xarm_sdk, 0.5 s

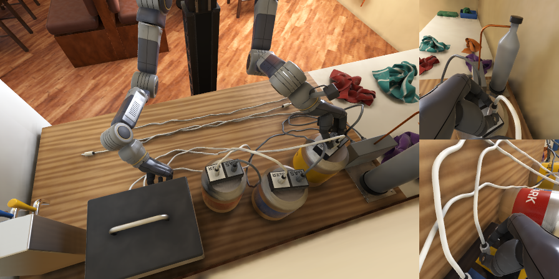R 646 -344 53, 72 -17 -67, -3 96 -27, 3, tips 16 34 124, 16 59 125, 7 45 63, -10 43 55, -22 42 51. L 697 172 228, 68 6 -73, 12 -99 3, 3, tips 16 -34 124, 16 -59 126, 7 -45 63, -10 -43 55, -22 -42 51. Base. Camera 886 -253 736, -50 15 -85, 28 96 0
right.set_servo_cartesian([646.1, -343.9, 52.9, -158.0, 43.3, -162.6])
right.set_gripper_position(27)
right.move_thumb(16.0, 34.1, 124.1)
right.move_index(15.7, 59.1, 125.1)
right.move_middle(6.6, 45.2, 62.7)
right.move_ring(-9.8, 42.8, 55.4)
right.move_little(-22.4, 41.7, 51.0)
left.set_servo_cartesian([697.2, 172.3, 227.6, 178.0, -42.7, 8.0])
left.set_gripper_position(26)
left.move_thumb(16.1, -34.0, 124.0)
left.move_index(16.5, -59.2, 125.6)
left.move_middle(6.6, -44.8, 62.5)
left.move_ring(-9.8, -42.8, 55.3)
left.move_little(-21.9, -42.1, 50.5)
base.move(0.0, 0.0, 0.0)

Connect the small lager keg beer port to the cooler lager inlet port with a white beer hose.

right.set_servo_cartesian([655.8, -345.3, 54.5, -158.2, 43.1, -161.1])
right.set_gripper_position(0)
right.move_thumb(17.8, 63.1, 111.6)
right.move_index(22.0, 30.0, 110.4)
right.move_middle(6.5, 45.2, 62.8)
right.move_ring(-9.9, 42.7, 55.6)
right.move_little(-21.6, 41.6, 50.6)
left.set_servo_cartesian([694.9, 168.5, 225.1, 178.1, -42.7, 7.9])
left.set_gripper_position(0)
left.move_thumb(19.1, -63.4, 111.0)
left.move_index(21.0, -30.2, 111.6)
left.move_middle(6.5, -44.6, 63.2)
left.move_ring(-10.0, -42.5, 55.5)
left.move_little(-21.3, -41.3, 51.1)
base.move(-0.1, 0.1, 0.0)
